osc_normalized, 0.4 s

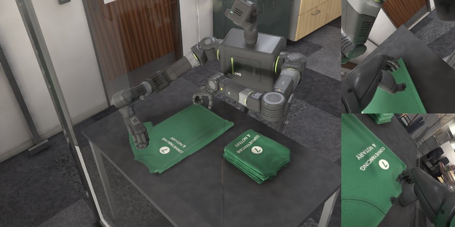R 657 -283 52, 12 0 -99, 31 95 4, 51, tips 15 14 125, 21 80 126, 4 79 125, -13 80 122, -28 82 109. L 261 -153 52, -1 -1 -100, 32 95 -1, 50, tips 15 -14 124, 21 -79 125, 4 -80 125, -13 -80 122, -28 -82 109. Base. Camera 1547 562 1152, -64 -47 -62, -53 84 -9

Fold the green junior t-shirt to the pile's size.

[-0.022, -0.047, -0.164, 0.000, 0.000, 0.000, -0.06, 0.000, 0.000, 0.000, 0.000, 0.000, 0.000, 0.000, 0.000, 0.000, 0.000, 0.000, 0.000, 0.000, 0.000, 0.000, -0.015, -0.050, -0.161, 0.000, 0.000, 0.000, -0.05, 0.000, 0.000, 0.000, 0.000, 0.000, 0.000, 0.000, 0.000, 0.000, 0.000, 0.000, 0.000, 0.000, 0.000, 0.000, 0.000, 0.000, 0.000]
